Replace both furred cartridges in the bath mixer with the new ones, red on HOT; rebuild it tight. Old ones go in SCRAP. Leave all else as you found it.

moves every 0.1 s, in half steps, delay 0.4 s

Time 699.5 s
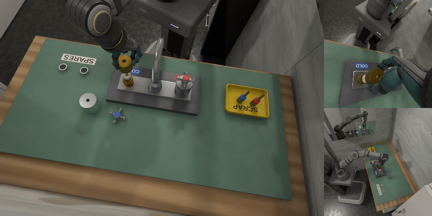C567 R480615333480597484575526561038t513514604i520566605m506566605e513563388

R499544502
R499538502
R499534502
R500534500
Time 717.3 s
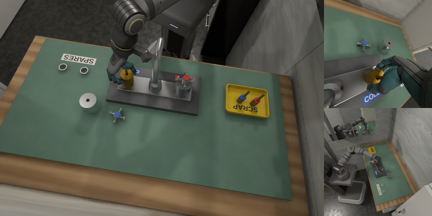C567 R480632333533594506408534480039t513514605i521565605m506566605e544573392

R505502507500652497500e454502478
R505502504500642497500e452502479
R505500504500624497500e452486486
R503500503500584497500
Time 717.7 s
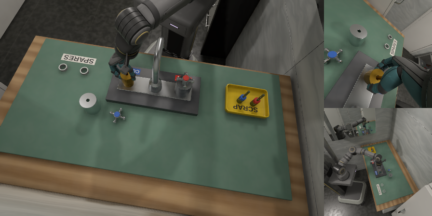C567 R480632333526594479425534557039t513514605i521564605m506566605e540575389

hold
R500500500498518499500
hold
hold
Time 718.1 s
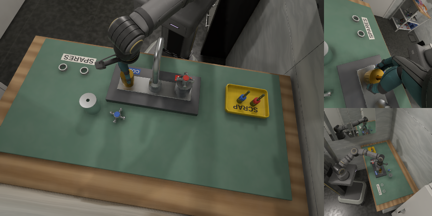C567 R480632333505594467484533593038t514514605i521564605m506565605e533574386

hold
hold
R497500500498494499500t501511498i499494499m500495499
R497500500498482499500t500499500i500499500m500499500
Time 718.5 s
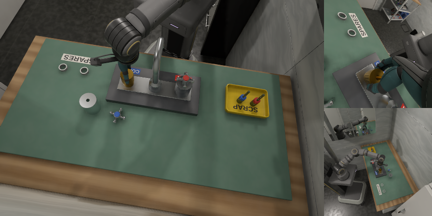C567 R480632333504594467489533594038t514514605i521564605m506565605e532574386

R496500499498452499500i500501500m500501500
R494500498498418499500t500499500i500502500m500502500
R494500498498384499500t500499500i500502500m500503500
R493498497498362499500t499498500i500502500m500503500e528462528
R494498495499350502500t499496500i500504500m500505500e523450535
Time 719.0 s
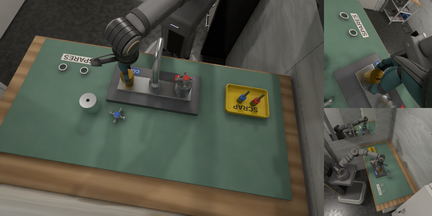C567 R480632333507594467480534592042t514511605i521566605m506566605e533573386

R494500495499344502500m500503500
R497500495499342502500t499498500i499502500m500501500
R498500496502342501500
R501498493502344501500
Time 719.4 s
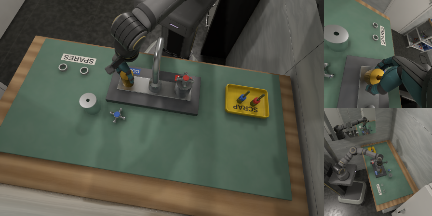C567 R480632333528594479426535557047t514509605i521569605m506570605e537568390

R502498494500344503500
R502498494499344502500
R504498495497342500500e431452521
R503498497500342500500e447478505
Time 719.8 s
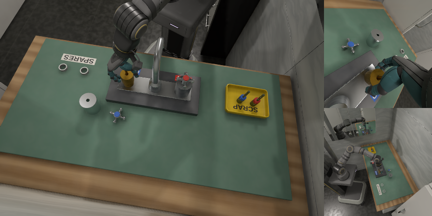C567 R480632333534594508409535478051t513507605i520571605m506571605e535558396

R504498498500342500500e465502489
R506498499500342500500e481520476
R507498501498342499500e483528470
R506498502498342499500e482534468
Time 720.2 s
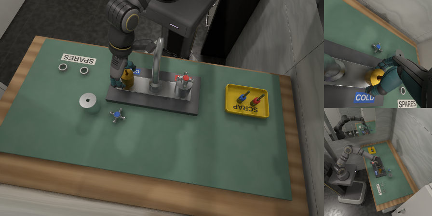C567 R480632333512594533468535412051t513507605i520571605m506571605e525550399

R503500505498342499500e482538468
R502500507498342499500e487544466
R502500507498344499500
R501500506500354500500e493540471
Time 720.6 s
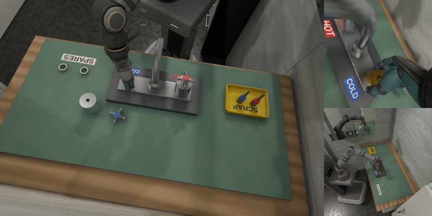C567 R480632333486594532539535415051t513507605i520571605m506571605e522554395

R501500506500372500500
R499500504500412500500
hold
hold
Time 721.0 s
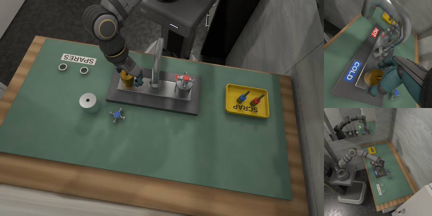C567 R480632333467594509591534475051t513507605i520571605m506571605e520560390

hold
hold
hold
R499500502500504500500t499505500i500494500m500494500
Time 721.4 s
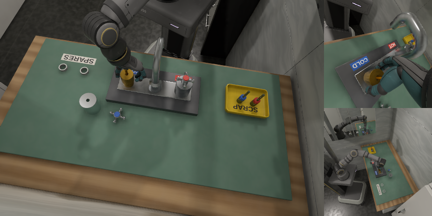C567 R480632333466594496593534511051t513507605i520571605m506571605e519562389

R499498502500506500500t499511500i500489500m500489500
R499498502500508500500t500508500i500492500m500492500
R499498502500514500500i500499500m500499500
R498498499500542500500t501513498i499496499m499496498
R497500497500578500500t502521495i499492498m499492497
R498500496500614500500t503519496
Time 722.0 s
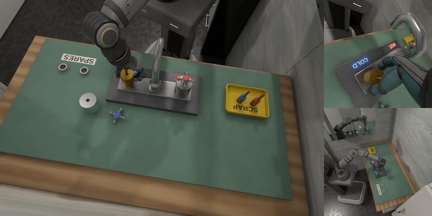C567 R480632333466594496593534510041t512512605i520565605m506566606e520562389

R497498495500636500500t502520495i499488498m500488497
R497498495500648500500t502520496
R494498495500654500500
R493498497500656500500i499489499
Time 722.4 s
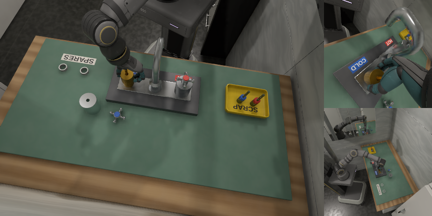C567 R480632333466594506593534484039t512514604i520565605m505566605e521561389

R491498498502656501500
R492498501502656501500
R490498502500656503500
R492498504500656503500
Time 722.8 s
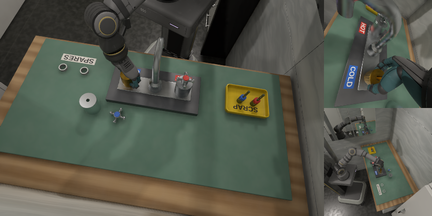C567 R480632333482594529552534421039t512514604i520565605m506566605e528560391

R492498506502656501500e561562495
R492500506502656501500
R494500508502656501500e530554491
R495500509500656500500t503520496e512532492
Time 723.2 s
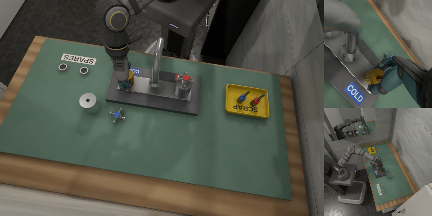C567 R480632333511594532472534410039t512514604i521565605m506566605e538564393

R498500509501656498500e492512491
R500500510501656498500e480506486
R501498508501654498500e471508482
R501498508501644498500e467508481
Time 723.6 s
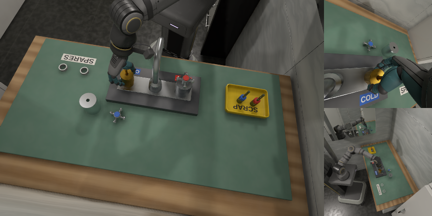C567 R480632333531594513413534464039t512514604i521565606m506566605e544573392

R502498507501628498500e463500483
R502498507501588498500t507520496i497489498
hold
R499498502498520499500t511520496
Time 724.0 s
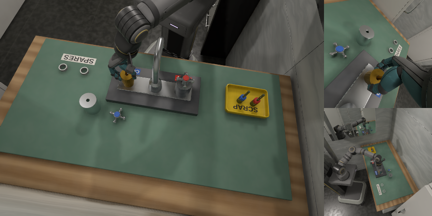C567 R480632333530594484416534543039t511514604i521565606m506566605e541575389

hold
Rt513520496i497489498m499490498
hold
Rt507510499i498494499m499495499
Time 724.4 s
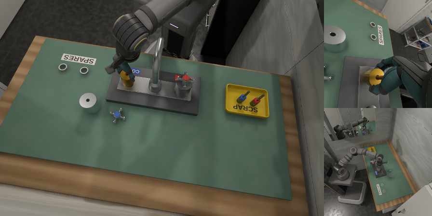C567 R480632334519594473444533576037t508515604i521564605m506565605e538574388

R497500500498500496500t499500500i501500500m501500500
Rt500499500i500501500m500501500
Rt500499500i500501500m500502500
R497490500t501499500i500502500m500502500
R497472500t501498500i500503500m500503500
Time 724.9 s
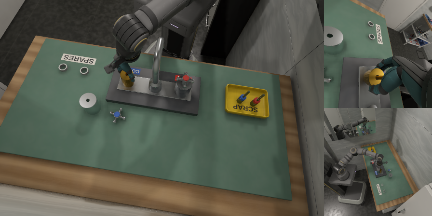C567 R480632333518594473445533577038t508514604i521565605m506565605e538574388

R497446500t504491500i499509500m500508500
R497422500t505488500i499511500m500511500
R491416495502480501500t504491500m499508500
R479424485505450504500
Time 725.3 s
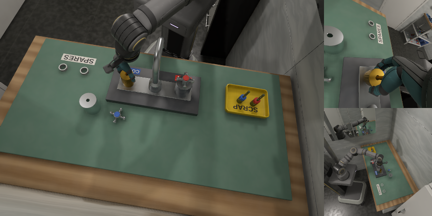C567 R480632333520594472446534577043t507512604i522567605m506567605e538574388

R466450475506416508500t501499500
R457480465508390512500t501500500i499500500
R452502461506374515500
R450514460505368517500
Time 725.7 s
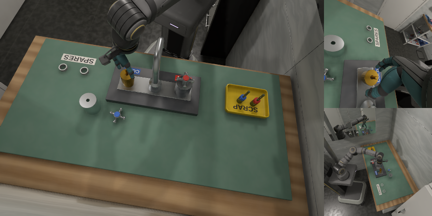C567 R479620333521594473442534574064t511501604i521578606m506577605e536569389

R452520461502366517500
R453522462498366519500
R453524462493366518500
R452526464492364516500
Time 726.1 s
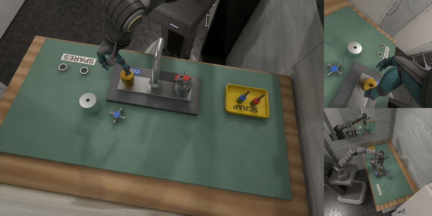C567 R473617328526596492408527528064t512501604i520578606m505578605e534567389

R452526464489366514500
R451526465486366511500e395460512
R451522465482366509500e393492498
R451522465479366506500e394532478
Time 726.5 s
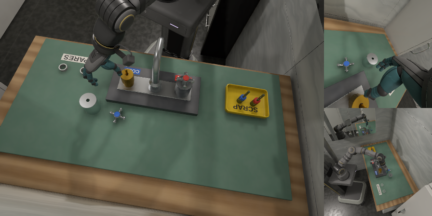C567 R465620322517598508412518456064t512501604i520578606m505578605e529560392

R452520466479374504500e398564466
R459518472482392500500e407584463
R472514480486420499500e427576472
R485510490491454498500
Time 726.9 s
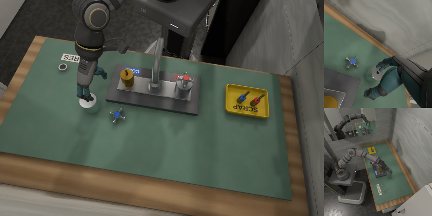C567 R457625316504599509466510406064t512501604i520578606m505578605e512557392

hold
hold
hold
hold
